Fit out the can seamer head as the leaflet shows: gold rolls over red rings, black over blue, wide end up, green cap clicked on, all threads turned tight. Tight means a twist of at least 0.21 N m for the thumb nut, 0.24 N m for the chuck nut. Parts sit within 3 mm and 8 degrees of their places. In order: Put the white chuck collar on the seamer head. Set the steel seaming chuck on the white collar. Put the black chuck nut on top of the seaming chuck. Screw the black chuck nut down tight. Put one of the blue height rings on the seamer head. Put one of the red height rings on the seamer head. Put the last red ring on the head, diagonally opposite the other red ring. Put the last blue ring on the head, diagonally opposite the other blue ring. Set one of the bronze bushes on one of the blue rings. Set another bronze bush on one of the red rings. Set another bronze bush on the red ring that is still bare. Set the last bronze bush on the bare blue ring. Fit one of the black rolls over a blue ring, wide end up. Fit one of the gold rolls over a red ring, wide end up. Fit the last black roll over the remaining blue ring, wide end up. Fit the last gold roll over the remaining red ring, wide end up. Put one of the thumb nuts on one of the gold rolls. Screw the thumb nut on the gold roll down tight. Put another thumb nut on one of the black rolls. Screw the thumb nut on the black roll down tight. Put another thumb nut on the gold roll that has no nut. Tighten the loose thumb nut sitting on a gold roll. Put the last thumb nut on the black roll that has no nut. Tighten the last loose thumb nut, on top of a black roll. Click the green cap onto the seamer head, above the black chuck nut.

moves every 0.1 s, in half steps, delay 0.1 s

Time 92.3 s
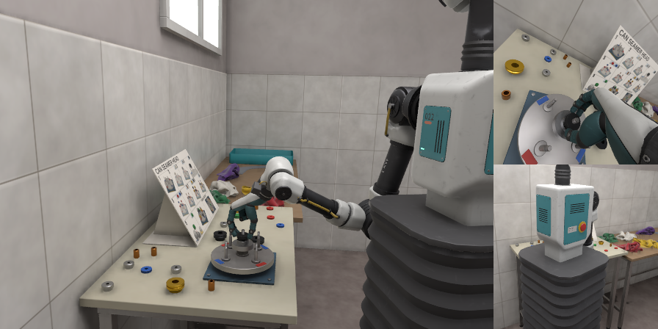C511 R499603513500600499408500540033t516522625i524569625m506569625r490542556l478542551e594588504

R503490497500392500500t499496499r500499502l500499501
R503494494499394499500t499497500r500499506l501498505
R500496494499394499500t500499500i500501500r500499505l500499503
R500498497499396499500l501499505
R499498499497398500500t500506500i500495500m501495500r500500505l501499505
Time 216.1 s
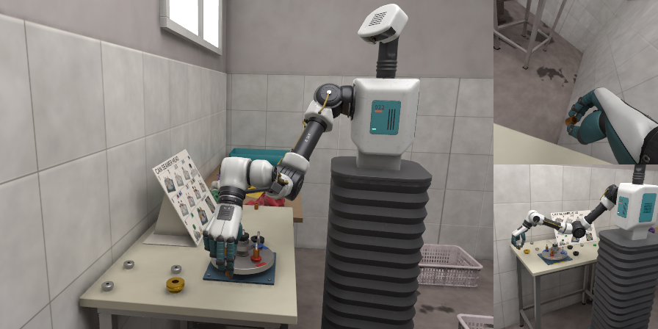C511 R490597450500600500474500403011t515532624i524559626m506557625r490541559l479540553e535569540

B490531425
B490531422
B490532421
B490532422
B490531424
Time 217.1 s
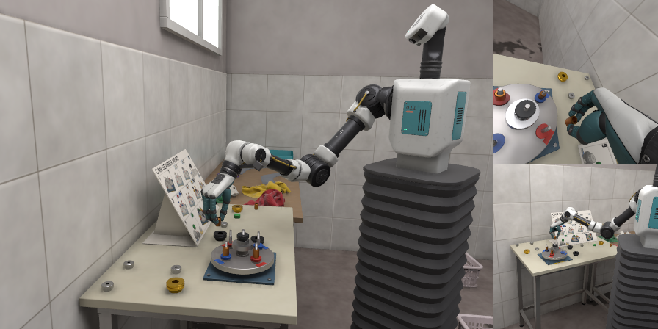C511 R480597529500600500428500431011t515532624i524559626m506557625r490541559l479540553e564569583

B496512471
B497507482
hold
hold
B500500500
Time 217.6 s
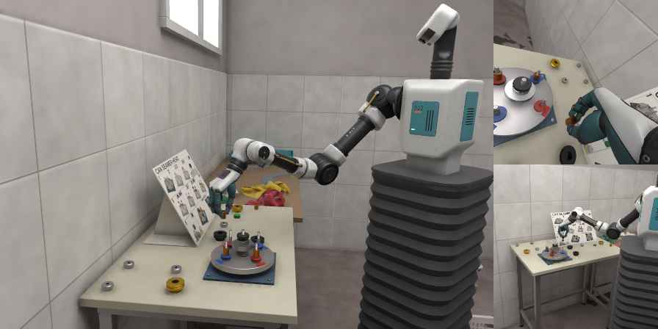C511 R483597543500600500422500438011t515532624i524559626m506557625r490541559l479540553e571569589

E511496
E536486
E569473
E597462
E611457
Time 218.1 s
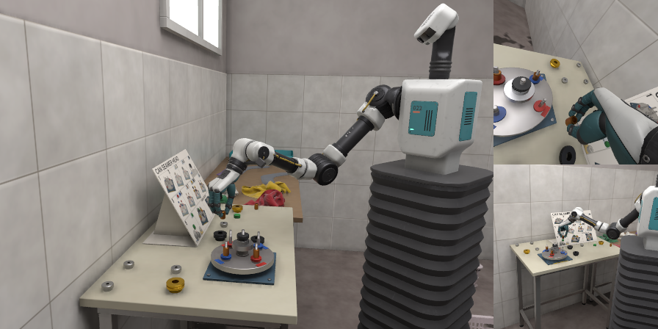C511 R482597542499600500422500438011t515532624i524559626m506557625r490541559l479540553e572569589

E605459
E581469
hold
hold
hold
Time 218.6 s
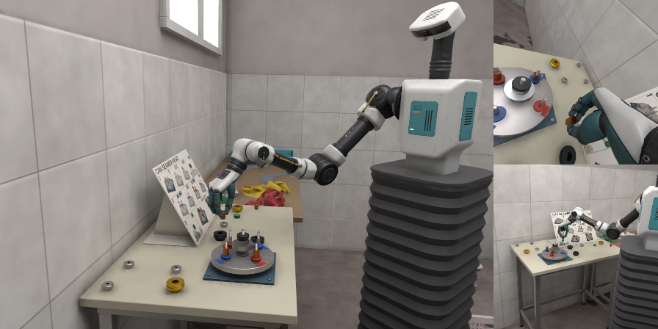C511 R482597543500600500422500438011t515532624i524559626m506557625r490541559l479540553e572569589

hold
hold
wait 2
R505488498
R507482494
R513484477
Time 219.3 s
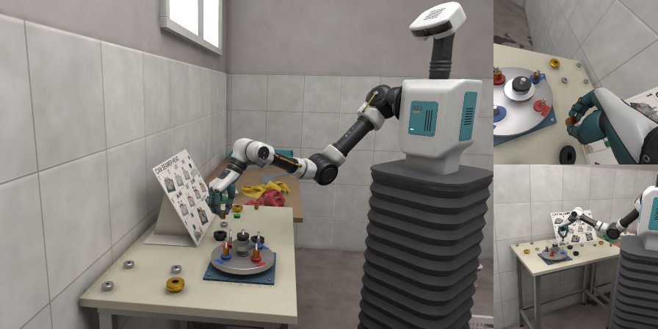C511 R482597542500600500422500438011t515532624i524559626m506557625r490541559l479540553e572569589

R521490456500498500500
R530494437
R534496427500496500500
R530498437
R520498458
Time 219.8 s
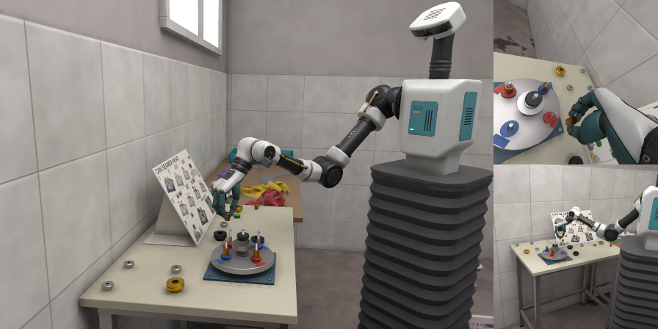C511 R488595529500600500423500436011t515532624i524559626m506557625r490541559l479540553e575570577

R511500481
R507504494
hold
hold
hold
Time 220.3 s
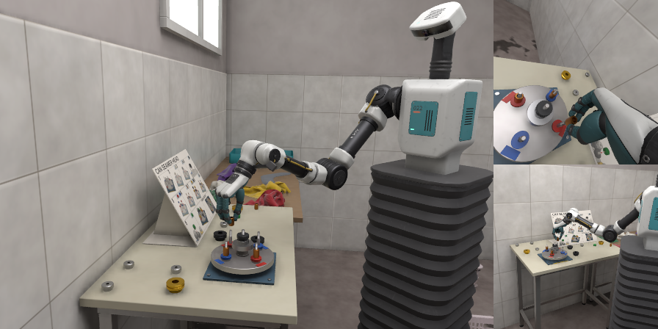C511 R490597525500600500423500436011t515532624i524559626m506557625r490541559l479540553e577570575

hold
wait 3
R501502498
R501506496
R501510496
R503510499
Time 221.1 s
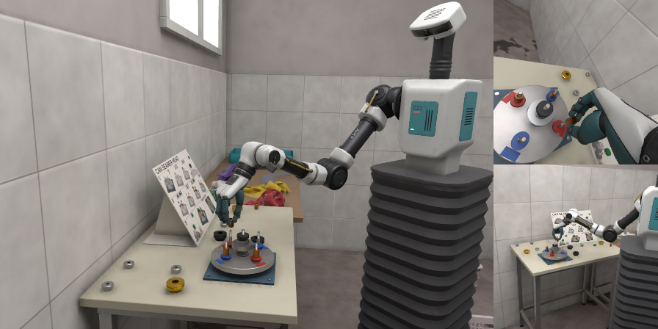C511 R490598525500600500423500436011t515532624i524559626m506557625r490541559l479540553e577570574

R502510501
R502510501
R503514499
R504518500
R504520500
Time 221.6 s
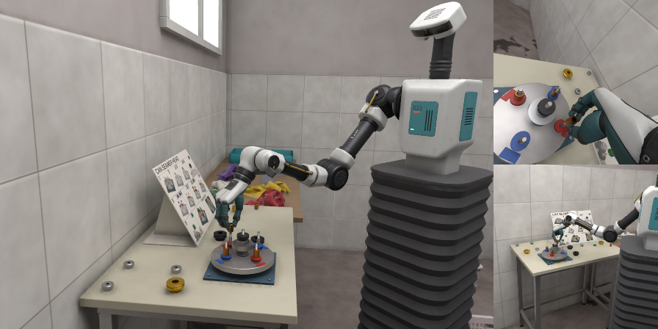C511 R490602525500600500423500436011t515532624i524559626m506557625r490541559l479540553e577571574

R502518501
R502518501
R504520501
R504520500
R503518499
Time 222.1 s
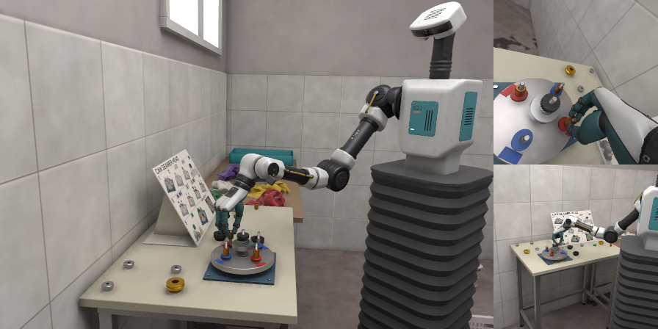C511 R490608525500600500423500436011t515532624i524559626m506557625r490541559l479540553e578572575

R503514499
R503508499
hold
hold
hold
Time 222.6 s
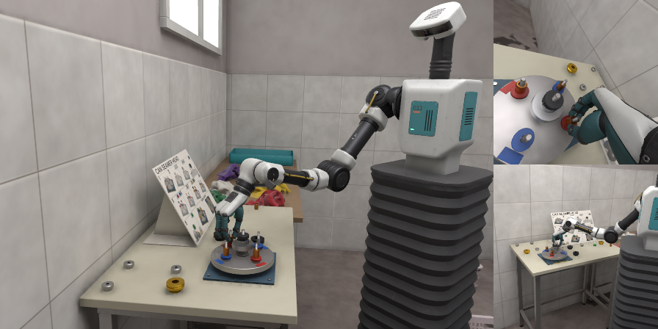C511 R489611525500600500423500436012t515531624i524560626m506557625r490541559l479540553e579572575

Rt501503499i500498499m500499500
Rt500501500i500500501m500499500
Rt500498500i500502500m500502500
Rt500496500i500504500m500505500
Rt500493500i500509499m500510500r500500502l500500502
Rr500500503l500499504
Rt500498500i500504500r500500503
Rl500499504
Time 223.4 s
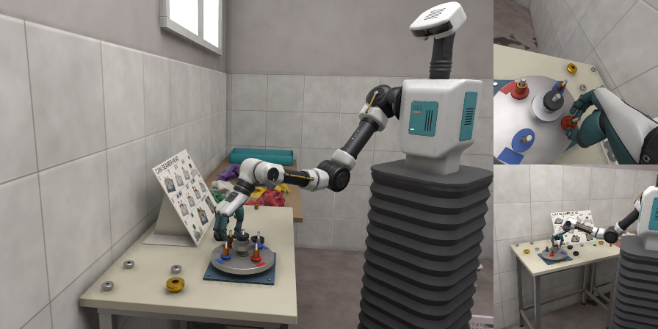C511 R490611525500600500423500436028t515525625i524568626m506567625r490541562l478539557e579572575

Ri500499500r500500502l500500502
Rr500500502
R504490501r500500502l501500501
R504480501
R503464499r500499501
R503448499
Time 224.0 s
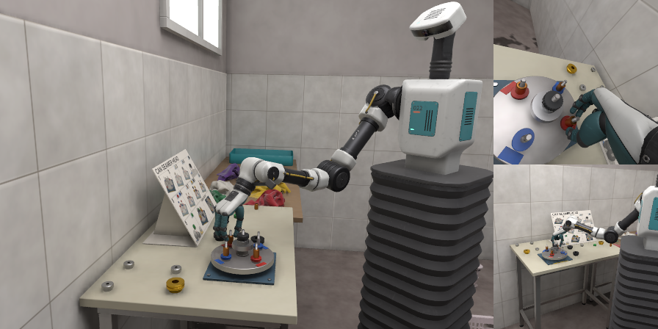C511 R490609525500600500423500436026t515526625i524567626m506567625r490541565l479539559e579572575

R506446513500508500500i500501500m500501501r500499501
R510458536500520500500
R515478563500534500500m500501500
R520490591500550500500
R524498607501560498500
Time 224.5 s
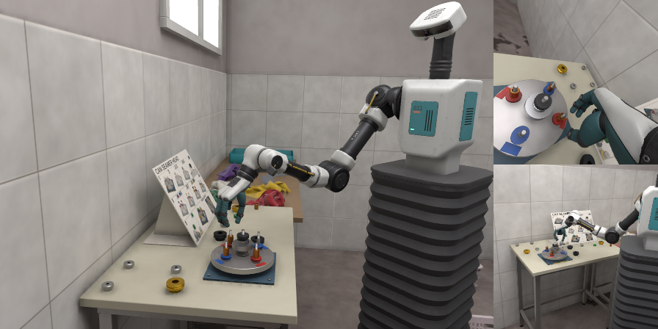C511 R491600531499600500415499447027t515526624i524568626m506568626r490540566l479539559e580574579

R526502614501564498500
R524504613502564501500
R524504613502564501500
R526504614503564499500
R526504614501564498500
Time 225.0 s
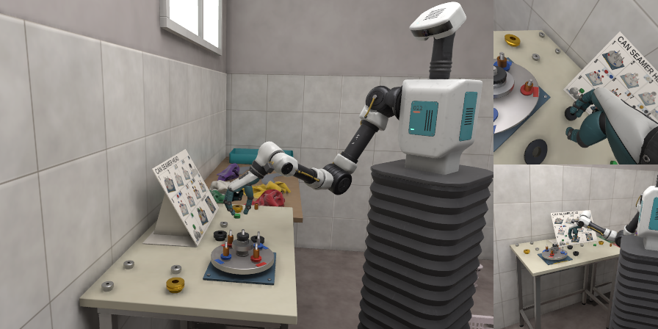C511 R497601563499600500400499504028t515526624i524568626m506568625r490540566l479539559e588581601

R524506613501566498500
R524504613503566499500
R524504613503566499500
R524504613503564499500
R525504616501564498500
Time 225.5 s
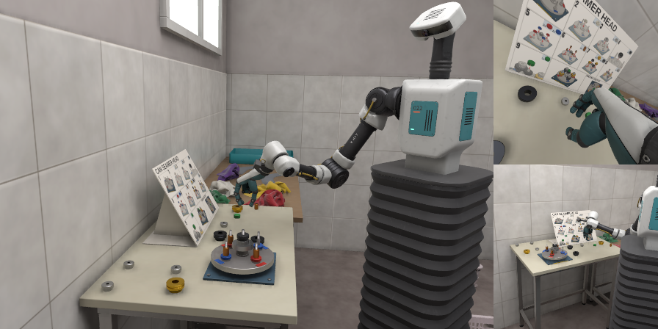C511 R502603589500600500415500553028t515526624i524568626m506568625r490540566l479539559e589578617

R525502616501566498500
R523502615502566501500
R524502613502564501500
R524504613501564498500
R524504613501566498500
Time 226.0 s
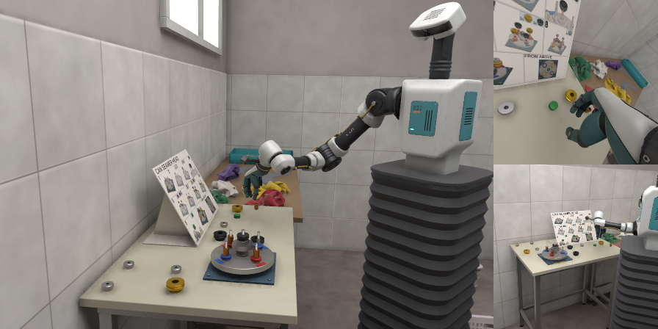C511 R508605619499600500457500590028t515526624i524568626m506568625r490540566l479539559e587565640

R525506612501566498500
R523508605500560500500
R518512588500550500500
R513514558501536498500
R510514531501520498500
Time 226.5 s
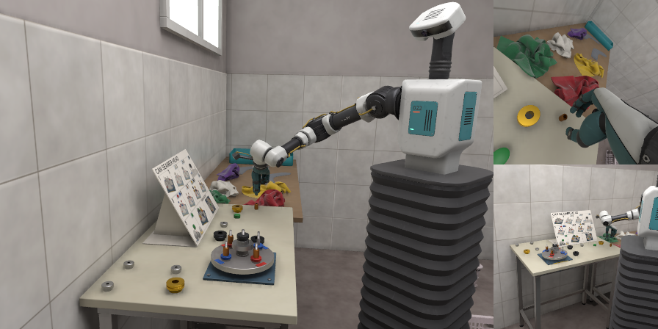C511 R514608648500600500512500599028t515526624i524568626m506568625r490540566l479539559e581537658

R507510511500508500500
hold
R503500499
hold
hold
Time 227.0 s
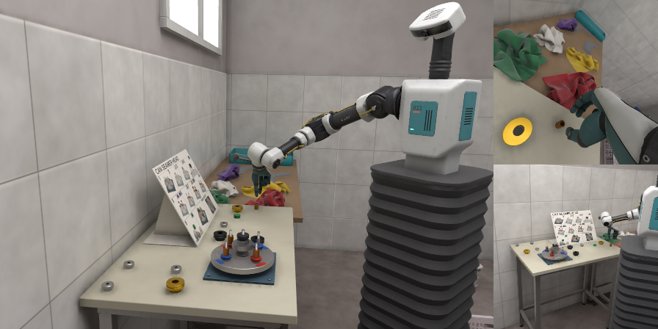C511 R514611650500600500518500598028t515526624i524568626m506568625r490540566l479539559e581539658

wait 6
R501496498
hold
hold
hold
R500504500
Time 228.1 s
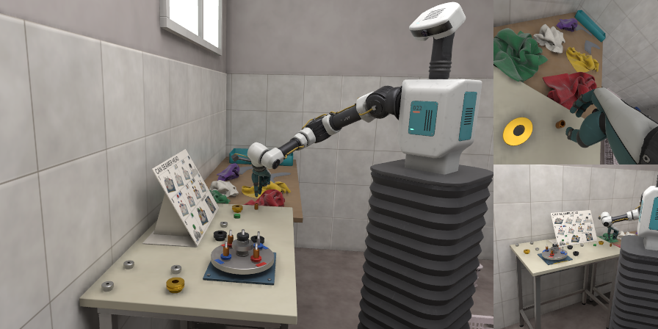C511 R514611650500600500518500598028t515526624i524568626m506568625r490540566l479539559e582540657

R497514501
R498528499501502498500
R499536497
R501540496
R501536498
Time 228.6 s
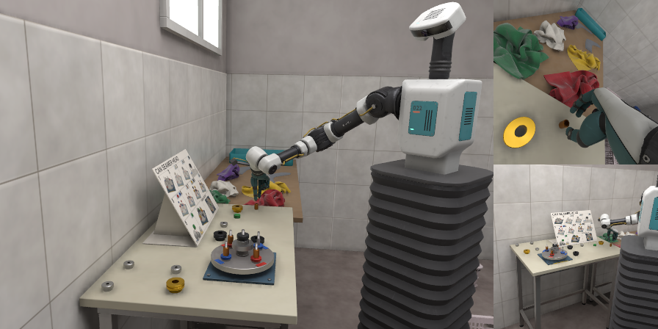C511 R514617651501600500519500598028t515526624i524568626m506568625r490540566l479539559e585553650

R503530499
R503522499t500506500i500494500m500495500
R501512498
R501504498i500493500
Rt500505500i500493500m500495500
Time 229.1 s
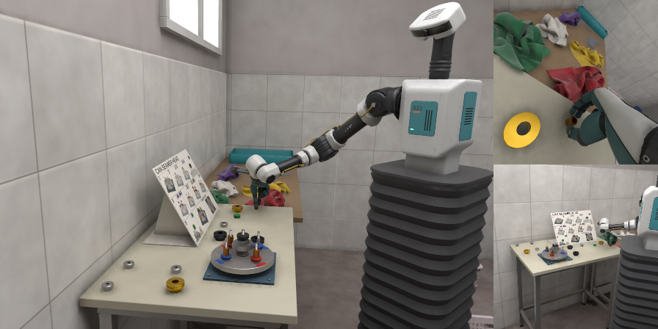C511 R514624651501600500518500598020t515530625i524564626m506565625r490540566l479539559e586559646

R503498499t500505500i500493500m500495500
Rt500505500m500495500
Rt500502499m500499500
Rt501506498i499495498m500498499r500500499l500500499
Rt501509497m500497498r500500497l500500497
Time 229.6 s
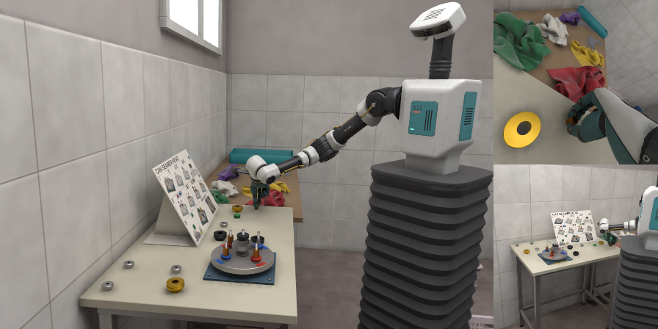C511 R514624651501600500518500598012t515532625i524558627m506560626r490540566l479539559e586559646

Rl501500497
Rt501510498i499495499m500497499r500500497
Rt501509498i499494498r500500497l501501498
R501490498l500500498
R501480498r500500497l500500498
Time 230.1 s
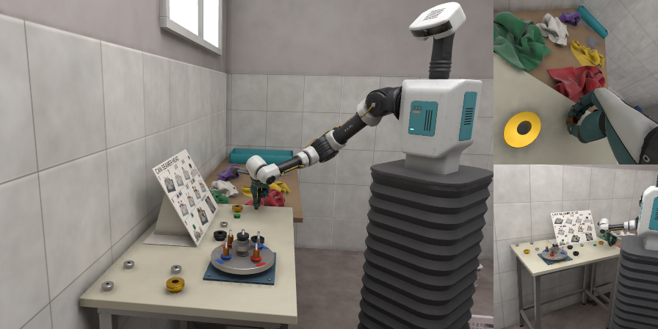C511 R514624650501600500518500598010t515534625i525558626m506560625r490540562l479540556e586559646

R500460494502494501500r500501497l500500498
R500438483499484502500
R501428464500468500500
R501436441500448500500m500496498r500501499l500501499
R501450422500434500500
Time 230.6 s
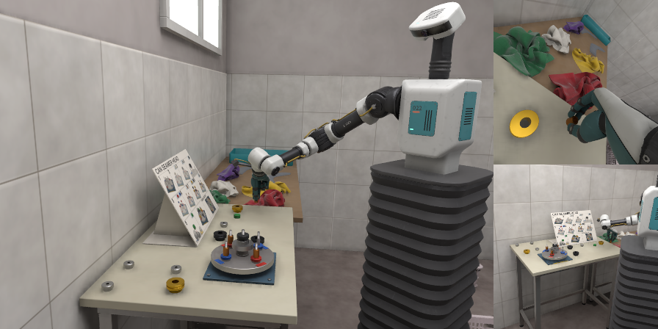C511 R513614647500600501507499600010t514534625i525557626m506560625r490541558l479540553e584548654

R502462415501428498500
R501472413499424497500
R500478415498424499500
R500482415500426500500e492460510
R498486414500426500500
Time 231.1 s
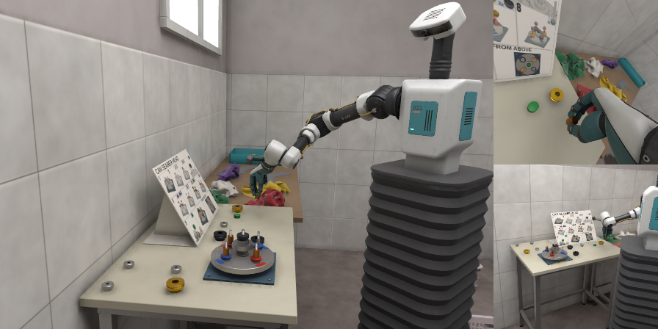C511 R513605627500600501447499585010t514534625i525557626m507560625r490541558l478541553e582532661

R499488412498426499500t502509498r500501499
R498486414498424499500e502500501
R498488414498424499500e515524499
R498490414497426501500e526550495
R498490414497428501500e526564488
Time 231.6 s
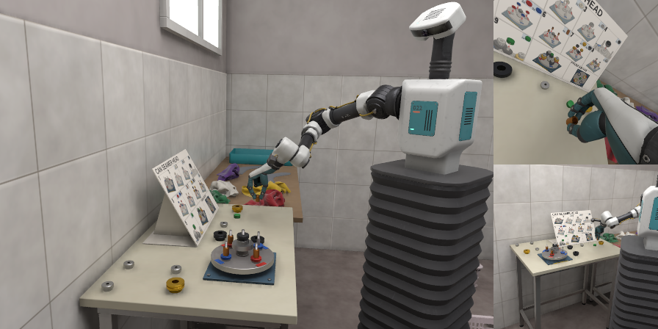C511 R513602606500600501406500534010t515533625i525557626m507560625r490542557l478541552e583532661

R498490414499428502500e525566479
R497490418499428502500
R497492422498432499500
R498492425498436499500
R498492427498438499500
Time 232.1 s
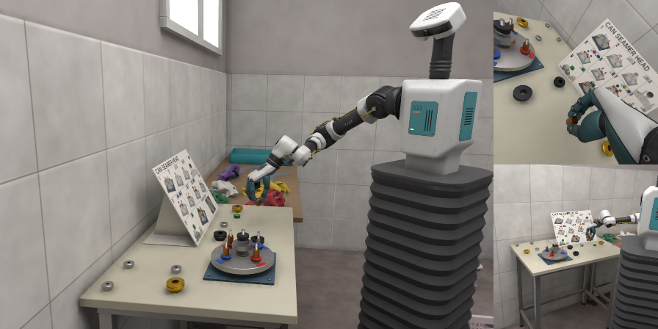C511 R513599584500600500406500467010t515533625i525557626m507560625r490542557l478541552e587551654

R497492428499438502500
R499490429499438502500
R499490427500438500500
R499490427500436500500
R501490423500432500500
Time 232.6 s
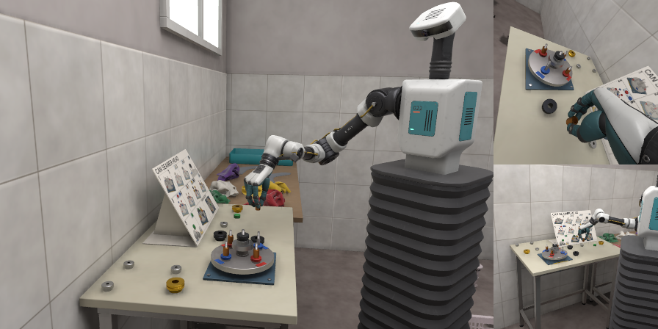C511 R512598568500600500432500427010t515533625i525557626m507560625r490542557l478541552e585563642

R500490421500428500500
R498490418500428500500
R499488416497426501500
R502488415497424501500
R502488415499424502500
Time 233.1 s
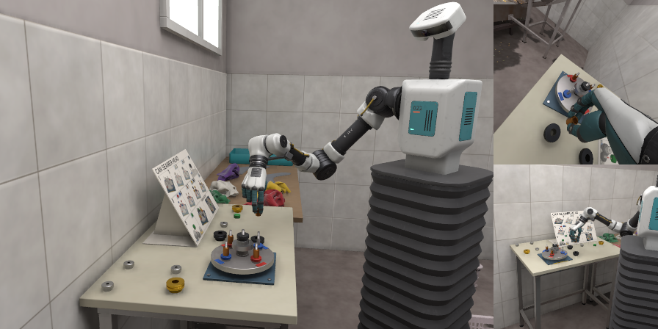C511 R512596546500600500494500400010t515533625i525557626m507560625r490542557l478541552e574571607

R501488417500426500500
R499490416500426500500t502510497m500497499l500501500
R501492428499434502500
R502496443499448502500
R503500463499464502500
